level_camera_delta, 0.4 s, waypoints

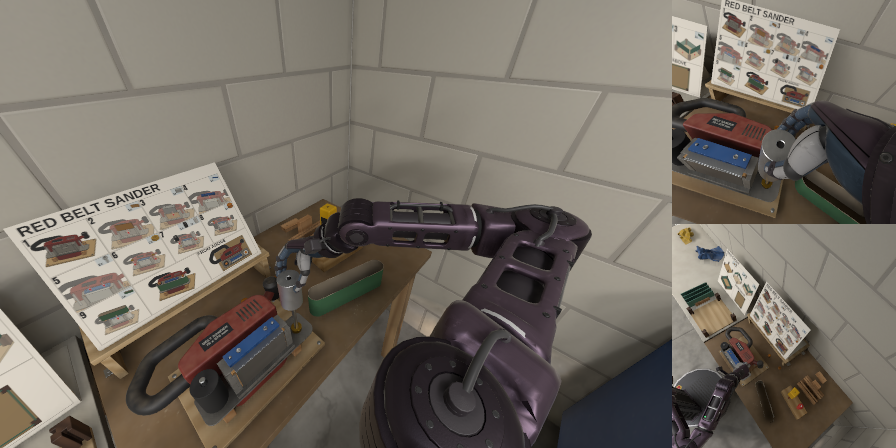R -96 401 348, -34 88 -32, -66 1 75, 42, tips 13 12 104, 20 66 105, 5 66 105, -9 36 47, -19 35 43. Base. Head -58 37. Camera 659, 0 60 80, 100 0 0

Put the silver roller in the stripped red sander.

R500507499500499500485t502518497i499492499m500490498r500500500l500500500 B500500500
